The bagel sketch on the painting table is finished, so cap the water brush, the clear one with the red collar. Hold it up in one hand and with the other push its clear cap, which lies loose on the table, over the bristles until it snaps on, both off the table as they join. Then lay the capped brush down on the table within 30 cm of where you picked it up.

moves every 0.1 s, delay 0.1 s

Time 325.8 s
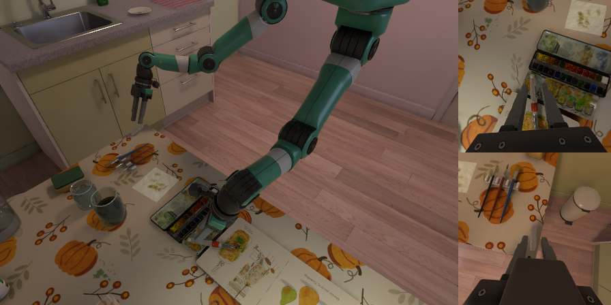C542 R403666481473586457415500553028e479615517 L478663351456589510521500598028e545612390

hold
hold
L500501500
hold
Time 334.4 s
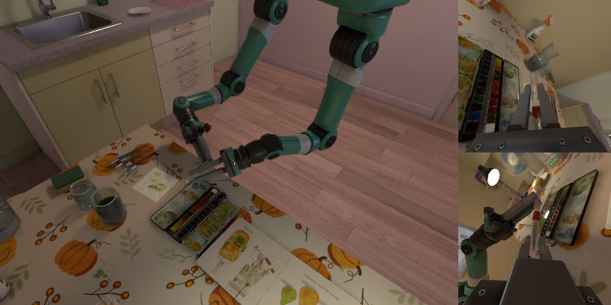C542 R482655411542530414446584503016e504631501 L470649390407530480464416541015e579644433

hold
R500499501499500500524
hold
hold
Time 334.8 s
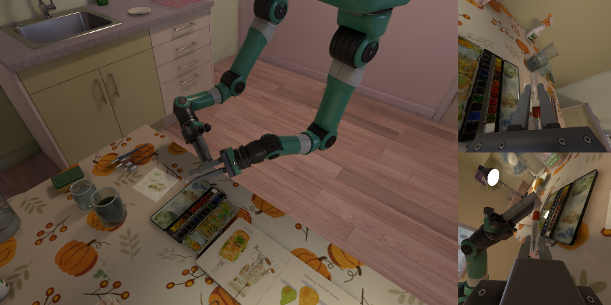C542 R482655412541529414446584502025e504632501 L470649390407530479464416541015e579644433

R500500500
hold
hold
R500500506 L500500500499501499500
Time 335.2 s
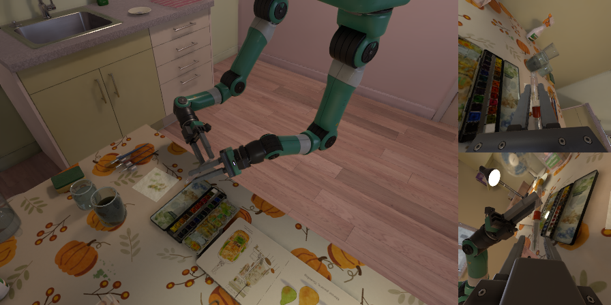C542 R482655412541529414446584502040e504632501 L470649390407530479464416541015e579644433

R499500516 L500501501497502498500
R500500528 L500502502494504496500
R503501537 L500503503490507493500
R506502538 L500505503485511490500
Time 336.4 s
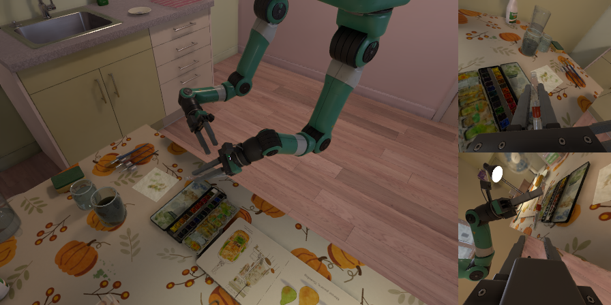C542 R484656429541529414446584502040e511638511 L473654393416555497474465590015e570642427

L513510510481525488500
L514510511482525488500
L516512512484526488500
L517513513485527488500
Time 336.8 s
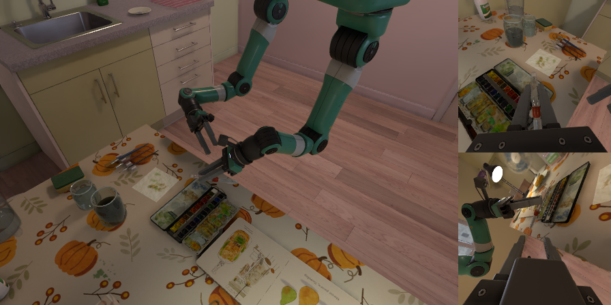C542 R484656429541529414446584502040e511638511 L478657397425566506499490599015e567641424

L518514515487528488500
L519514516488529488500
L520514516489530489500
L520516515491530489500
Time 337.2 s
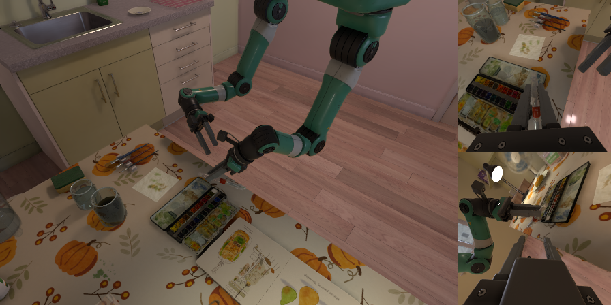C542 R484656429541529414446584502040e511638511 L484662402439578517532504595015e564640422

L519520514494530489500
L515523512497525489500
L510525508500516491500
L505522504502508494500
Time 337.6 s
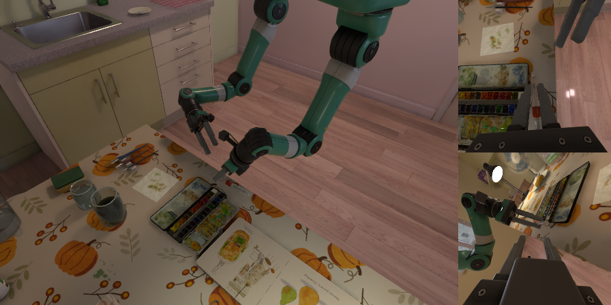C542 R484656429541529414446584502040e511638511 L490669406458586529561504579015e561638420

L502517501
L500510500
L500505500500500499500
L500502500
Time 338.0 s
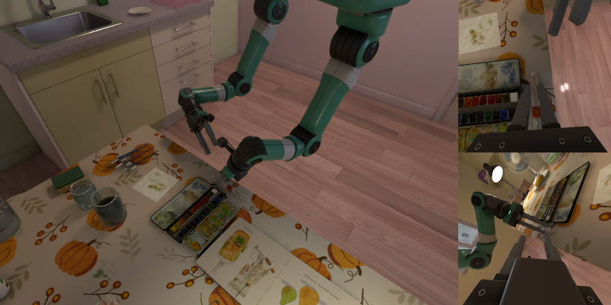C542 R484656429541529414446584502040e511638511 L491674407462587532565500576015e560638419

hold
hold
L500500500500500500510
hold
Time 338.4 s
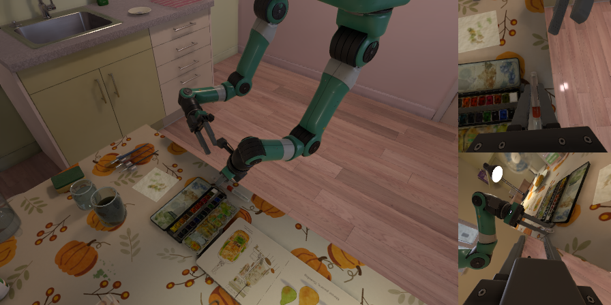C542 R484656429541529414446584502040e511638511 L491675407463587532565500576015e560638419

hold
hold
L500499500
L500493500
L499485499499500501500
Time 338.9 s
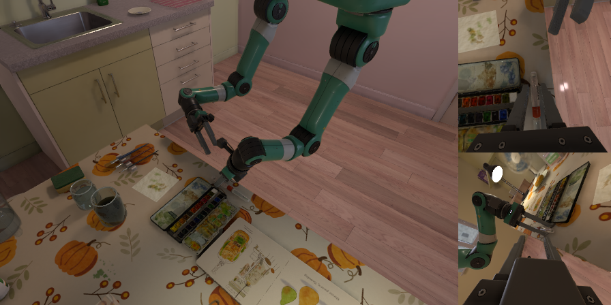C542 R484656429541529414446584502040e511638511 L491674407463587532565499576025e560638419

L499470499497500504500
L499459499495500507500
L500457500493500510500
L500462501493500510500
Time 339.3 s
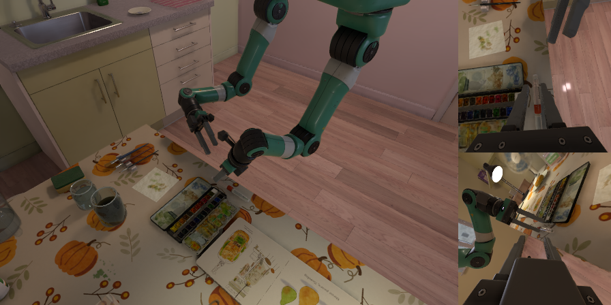C542 R484656429542529414446584502040e511638511 L491664407458586528565506576025e559638419

L500476501495500507500
L500488501498500504500
hold
L500499500
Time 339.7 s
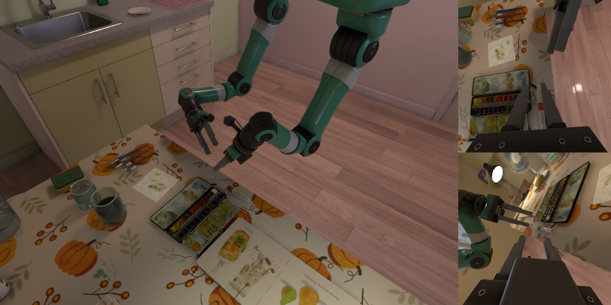C542 R484656429542529414446584502040e511638511 L491656407451584524564516576025e560638419

hold
hold
hold
hold
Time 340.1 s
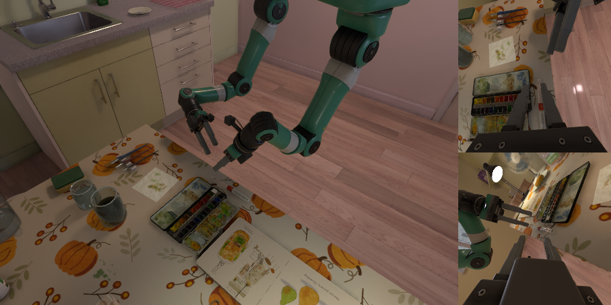C542 R484656429541529414446584502040e511638511 L491656407451584524564516576025e560638419

hold
hold
hold
hold
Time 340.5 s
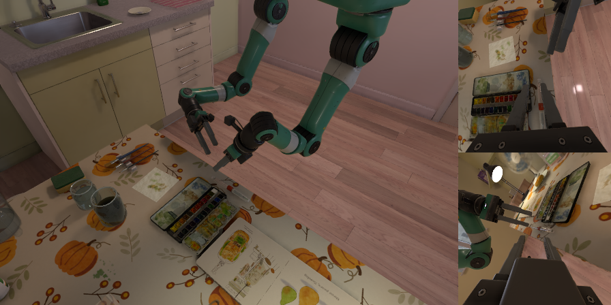C542 R484656429541529414446584502040e511638511 L491656407451584524564516576025e560638419

done
